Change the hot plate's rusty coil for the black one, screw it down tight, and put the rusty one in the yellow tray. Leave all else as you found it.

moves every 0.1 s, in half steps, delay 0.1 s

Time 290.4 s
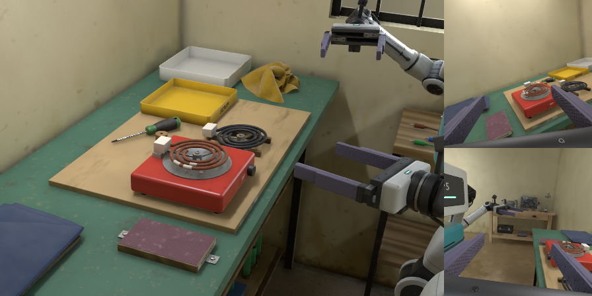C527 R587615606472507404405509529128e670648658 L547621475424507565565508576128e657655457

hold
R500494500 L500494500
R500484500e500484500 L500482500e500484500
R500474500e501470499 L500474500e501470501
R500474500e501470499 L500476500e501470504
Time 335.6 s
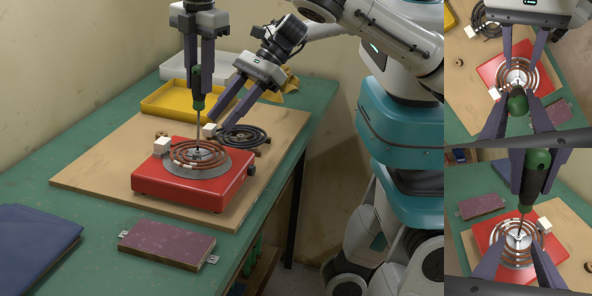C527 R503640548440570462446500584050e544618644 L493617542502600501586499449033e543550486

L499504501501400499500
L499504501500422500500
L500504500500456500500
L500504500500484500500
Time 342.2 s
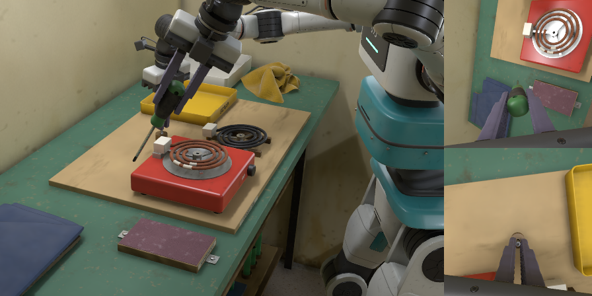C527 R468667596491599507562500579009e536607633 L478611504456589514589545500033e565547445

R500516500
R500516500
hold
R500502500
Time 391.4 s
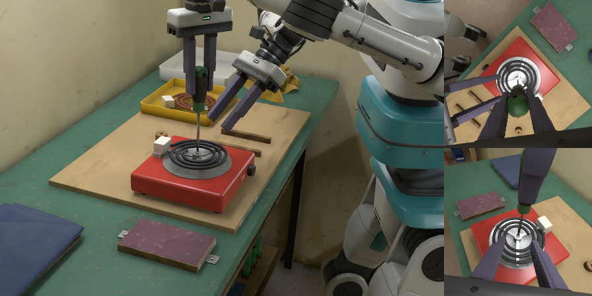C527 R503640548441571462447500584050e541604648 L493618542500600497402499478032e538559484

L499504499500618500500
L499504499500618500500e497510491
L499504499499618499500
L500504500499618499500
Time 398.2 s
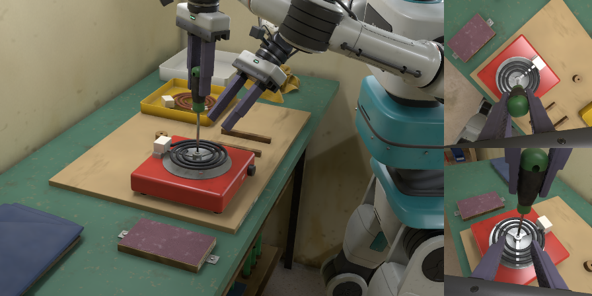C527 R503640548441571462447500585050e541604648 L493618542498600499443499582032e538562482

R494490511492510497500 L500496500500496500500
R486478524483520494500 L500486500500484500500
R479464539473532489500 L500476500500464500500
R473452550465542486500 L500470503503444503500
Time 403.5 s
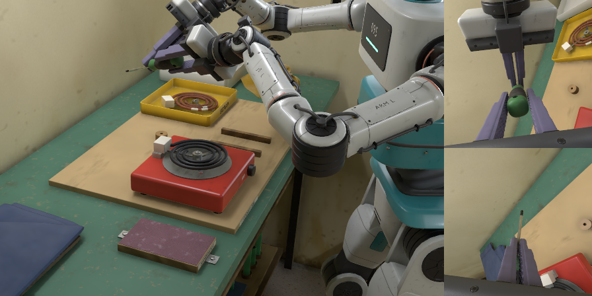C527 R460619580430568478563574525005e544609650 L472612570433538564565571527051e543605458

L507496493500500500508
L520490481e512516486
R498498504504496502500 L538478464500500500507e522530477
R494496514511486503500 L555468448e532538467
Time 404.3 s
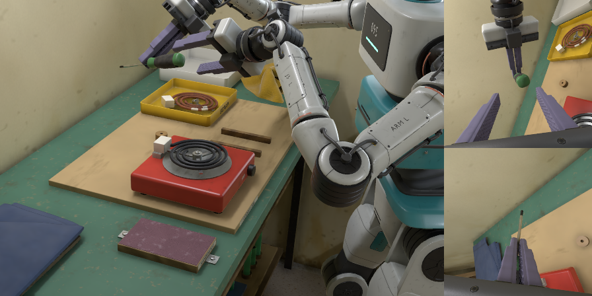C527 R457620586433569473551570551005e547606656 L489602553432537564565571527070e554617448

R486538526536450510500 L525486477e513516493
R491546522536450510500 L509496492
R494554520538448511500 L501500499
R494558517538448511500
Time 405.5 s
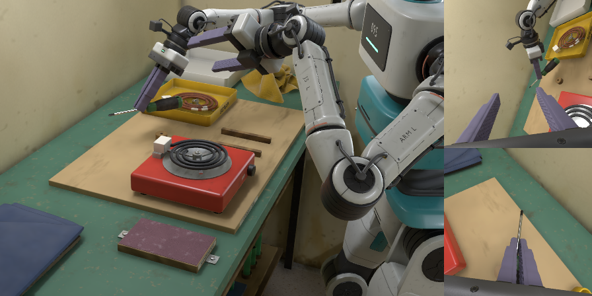C527 R452660598452582469448502585005e549611657 L494600549433538564565571527070e555619447

R501562501
R500538500
R500520500500500500540
R500508500500500500540
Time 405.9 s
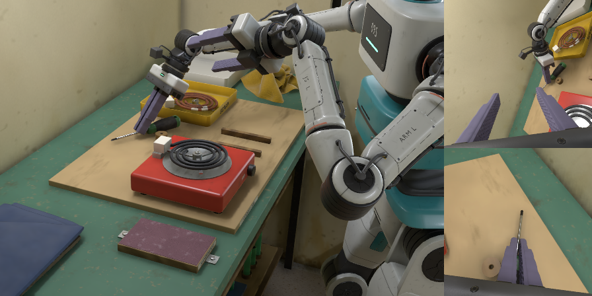C527 R452673598453582469444500583005e550615656 L494600549433538564565571527070e555619447

R501502501500500500540
R501502501500500500535
R500500500
hold
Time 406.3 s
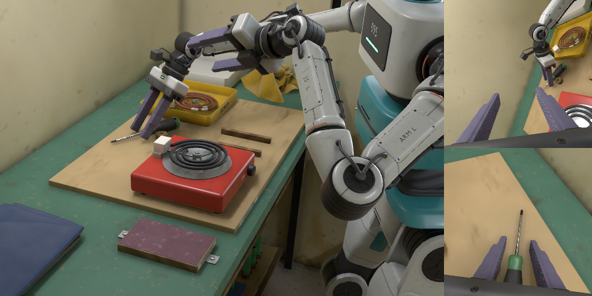C527 R452673598453582469444499583050e550615656 L494600549433538564565571527070e555619447

hold
hold
R504476504500500500508
R510448507500500500517
R519416512
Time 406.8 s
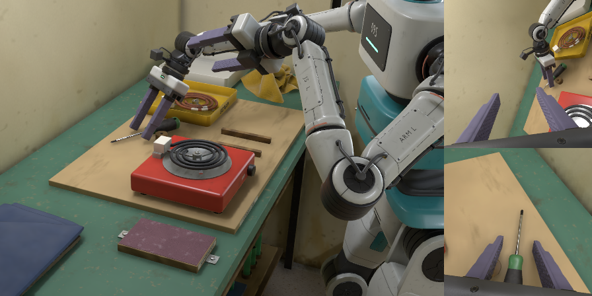C527 R453670599453582469444499583066e550613658 L494600549433538564565571527070e555619447

R528396518500500500503
R535388522
R536396524
R529418519
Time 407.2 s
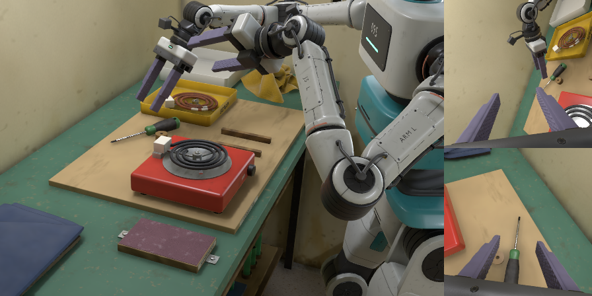C527 R459647603452582469444499583070e554604666 L494600549433537564565571527070e555619447

R519444512
R510470505
hold
hold
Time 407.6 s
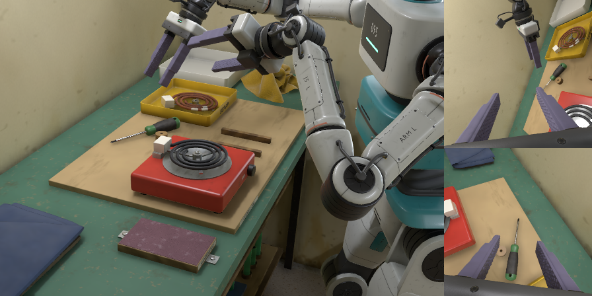C527 R463637605452582469444499583070e555601667 L494600549433538564565571527070e555619447

hold
hold
hold
hold
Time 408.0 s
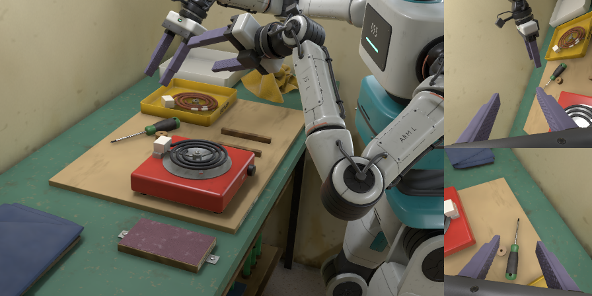C527 R463637605453582469444499583070e555601667 L494600549433538564565571527070e555619447

hold
hold
hold
hold
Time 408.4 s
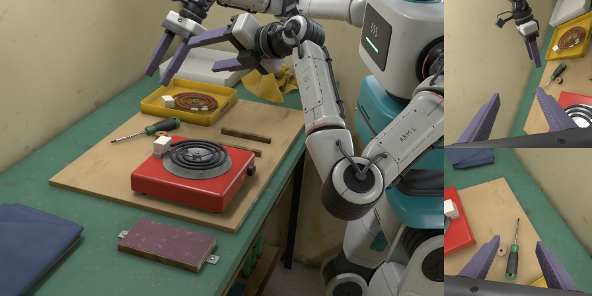C527 R463637605453582469444499583070e555601667 L494600549433538564565571527070e555619447

done
